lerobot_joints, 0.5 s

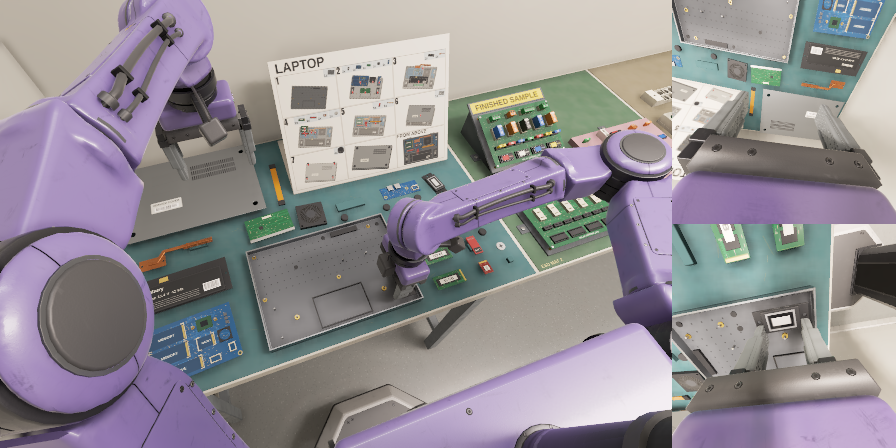R joints 95 33 79 123 -61 -97 29, 359 -51 41, 0 0 -100, -100 -1 0, 47. L joints 153 13 20 78 9 -96 46, 546 215 288, 0 0 -100, 0 100 0, 94. Torso joints 720. Base. Camera 123 174 712, 50 -19 -84, -33 -95 2
{"right_j1.pos": 95.4, "right_j2.pos": 33.3, "right_j3.pos": 79.3, "right_j4.pos": 123.5, "right_j5.pos": -60.9, "right_j6.pos": -97.3, "right_j7.pos": 29.0, "right_grip.pos": 50, "left_j1.pos": 153.4, "left_j2.pos": 12.6, "left_j3.pos": 19.7, "left_j4.pos": 78.2, "left_j5.pos": 9.3, "left_j6.pos": -96.2, "left_j7.pos": 45.5, "left_grip.pos": 100, "t1.pos": 720.0, "forward.pos": 0.0, "left.pos": 0.0, "turn_left.pos": 0.0}

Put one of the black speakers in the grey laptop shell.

{"right_j1.pos": 94.3, "right_j2.pos": 33.3, "right_j3.pos": 78.5, "right_j4.pos": 122.9, "right_j5.pos": -62.8, "right_j6.pos": -96.4, "right_j7.pos": 28.3, "right_grip.pos": 44, "left_j1.pos": 153.4, "left_j2.pos": 12.6, "left_j3.pos": 19.7, "left_j4.pos": 78.2, "left_j5.pos": 9.3, "left_j6.pos": -96.2, "left_j7.pos": 45.5, "left_grip.pos": 100, "t1.pos": 720.0, "forward.pos": 0.0, "left.pos": 0.0, "turn_left.pos": 0.0}
